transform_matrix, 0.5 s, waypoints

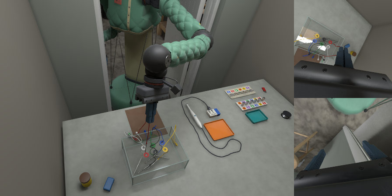R 306 -158 674, 13 10 -99, -18 98 8, 110. L 1020 566 1149, 43 14 -89, 80 -52 30, 2. Camera 1409 684 1678, -65 -23 -72, -39 92 6
right matrix: -0.975 -0.182 0.128 0.306 -0.169 0.980 0.102 -0.158 -0.144 0.078 -0.987 0.674; gripper: 0.110
left matrix: 0.418 0.802 0.428 1.020 0.846 -0.515 0.140 0.566 0.332 0.303 -0.893 1.149; gripper: 0.002

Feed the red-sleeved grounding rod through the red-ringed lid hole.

right matrix: -0.975 -0.182 0.128 0.306 -0.169 0.980 0.102 -0.158 -0.144 0.078 -0.986 0.674
left matrix: 0.417 0.802 0.427 1.020 0.846 -0.515 0.140 0.567 0.332 0.303 -0.893 1.149; gripper: 0.004
